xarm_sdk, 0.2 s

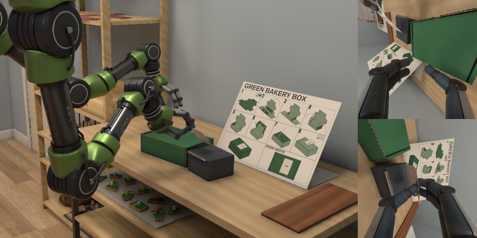R 599 -111 173, 92 -8 -38, 37 -3 93, 0, tips 0 -5 143, 12 7 146, -12 6 146. L 718 106 173, 16 -74 -66, 2 67 -75, 29, tips 0 24 145, 12 -22 146, -12 -23 147. Base. Camera -336 -1170 614, 62 73 -28, 77 -64 1
right.set_servo_cartesian([598.7, -110.8, 172.7, 112.1, 0.1, 85.2])
right.set_gripper_position(0)
right.move_thumb(0.0, -5.0, 143.4)
right.move_index(11.5, 6.5, 145.6)
right.move_middle(-11.5, 6.2, 145.9)
left.set_servo_cartesian([718.2, 106.1, 173.3, -131.3, 6.6, -173.9])
left.set_gripper_position(194)
left.move_thumb(0.0, 23.6, 145.4)
left.move_index(11.5, -22.3, 146.3)
left.move_middle(-11.5, -22.5, 146.5)
base.move(0.0, 0.0, 0.0)

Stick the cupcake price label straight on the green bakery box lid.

right.set_servo_cartesian([628.2, -44.7, 177.9, 112.1, 0.1, 90.2])
right.move_thumb(0.0, 15.0, 130.8)
right.move_index(11.5, -11.1, 136.8)
right.move_middle(-11.5, -12.2, 136.3)
left.set_servo_cartesian([717.7, 109.0, 172.3, -131.3, 6.6, -174.4])
left.move_thumb(0.0, 23.8, 145.4)
left.move_middle(-11.5, -22.6, 146.5)
base.move(-0.2, -0.1, 0.0)
